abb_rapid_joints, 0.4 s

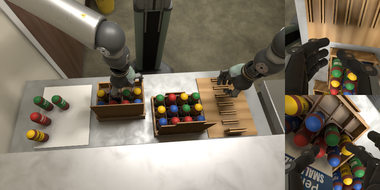R joints 84 39 -103 105 -74 -8 21, 474 -181 158, -3 2 -100, -70 72 3, 49, tips 0 -34 144, 23 70 143, 0 32 146, -23 70 143. L joints 95 36 -118 94 -69 9 -34, 500 230 171, -16 0 -99, 99 -2 -16, 15, tips 0 17 145, 23 -15 146, 0 -15 146, -23 -15 146. Torso joints 925. Base. Camera 767 -141 769, -39 4 -92, 8 100 1
T_ROB_R: MoveAbsJ [83.5,38.9,-103.4,105.0,-73.8,-7.7,21.1], vmax, fine, tool0;
T_ROB_R: g_MoveTo 48.6;
T_ROB_R: Set_thumb [0.0,-33.8,144.5];
T_ROB_R: Set_index [23.0,70.1,143.1];
T_ROB_R: Set_middle [0.0,32.5,146.5];
T_ROB_R: Set_ring [-23.0,70.1,142.9];
T_ROB_L: MoveAbsJ [95.0,36.1,-118.1,94.4,-69.3,9.5,-34.0], vmax, fine, tool0;
T_ROB_L: g_MoveTo 14.6;
T_ROB_L: Set_thumb [0.0,16.9,144.7];
T_ROB_L: Set_index [23.0,-14.6,146.1];
T_ROB_L: Set_middle [0.0,-15.4,146.4];
T_ROB_L: Set_ring [-23.0,-15.3,146.2];
Set_torso [924.6];
Set_base [0.0,0.0,0.0];

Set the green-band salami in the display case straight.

T_ROB_R: MoveAbsJ [80.3,37.9,-104.6,102.1,-70.8,-10.0,18.9], vmax, fine, tool0;
T_ROB_R: g_MoveTo 49.4;
T_ROB_R: Set_thumb [0.0,-34.3,144.6];
T_ROB_R: Set_index [23.0,76.7,141.4];
T_ROB_R: Set_middle [0.0,32.3,146.5];
T_ROB_R: Set_ring [-23.0,76.6,140.9];
T_ROB_L: g_MoveTo 15.0;
T_ROB_L: Set_thumb [0.0,16.6,144.6];
T_ROB_L: Set_index [23.0,-14.5,146.2];
T_ROB_L: Set_middle [0.0,-15.5,146.4];
T_ROB_L: Set_ring [-23.0,-15.4,146.1];
Set_base [-0.1,-0.1,0.0];
